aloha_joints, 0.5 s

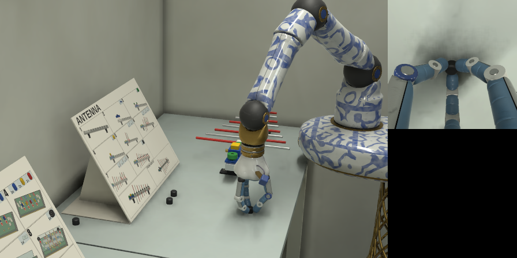R joints -55 49 7 92 -9 40 68, 308 443 18, 0 -1 -100, 100 0 0, 13, tips 0 -15 147, 11 7 146, -13 7 146. Torso joints 594. Base. Camera 80 1830 713, 25 -91 -33, -96 -27 2
[-0.968, 0.859, 0.131, 1.606, -0.157, 0.696, 1.179, 0.09, 0.000, -0.015, 0.147, 0.011, 0.007, 0.146, -0.013, 0.007, 0.146, 0.594, 0.000, 0.000, 0.000]

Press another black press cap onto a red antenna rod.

[-0.891, 0.626, 0.153, 1.733, -0.127, 0.801, 1.109, 0.00, 0.000, -0.006, 0.142, 0.003, 0.001, 0.141, -0.001, -0.001, 0.140, 0.594, 0.000, 0.000, 0.000]
